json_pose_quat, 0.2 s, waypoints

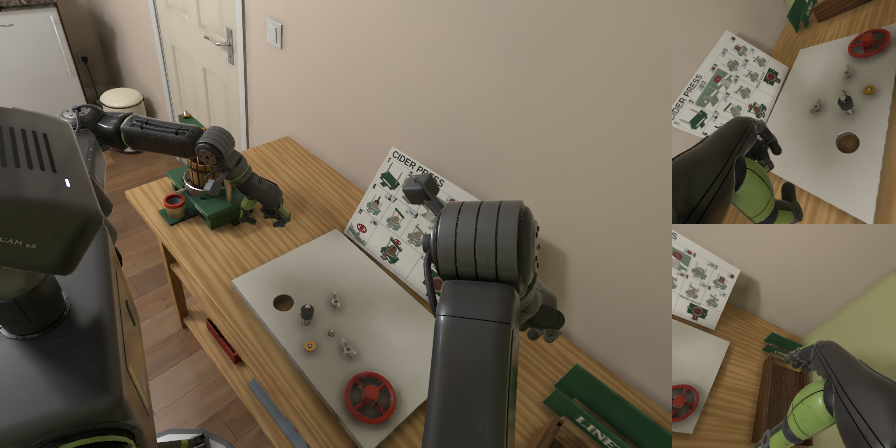R 487 -219 463, 0 0 -100, 100 0 0, 96, tips 15 -12 123, 21 106 124, 4 106 125, -13 107 122, -28 104 102. L 387 303 197, 0 1 -100, -89 46 1, 22, tips 16 -21 106, 16 -73 108, 7 -44 74, -10 -40 66, -22 -39 60. Base. Camera 172 -366 856, 39 63 -67, 90 -42 12
{"right": {"position": [0.487, -0.219, 0.463], "rotation": [0.000, -0.707, -0.707, 0.001], "gripper": 0.096, "thumb": [0.015, -0.012, 0.123], "index": [0.021, 0.106, 0.124], "middle": [0.004, 0.106, 0.125], "ring": [-0.013, 0.107, 0.122], "little": [-0.028, 0.104, 0.102]}, "left": {"position": [0.387, 0.303, 0.197], "rotation": [0.001, -0.521, 0.854, 0.006], "gripper": 0.022, "thumb": [0.016, -0.021, 0.106], "index": [0.016, -0.073, 0.108], "middle": [0.007, -0.044, 0.074], "ring": [-0.010, -0.040, 0.066], "little": [-0.022, -0.039, 0.060]}, "base": [0.000, 0.000, 0.000]}

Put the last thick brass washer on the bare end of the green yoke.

{"right": {"rotation": [0.001, -0.707, -0.707, 0.000]}, "left": {"position": [0.391, 0.246, 0.175], "rotation": [0.000, -0.479, 0.878, 0.001], "little": [-0.021, -0.040, 0.059]}}
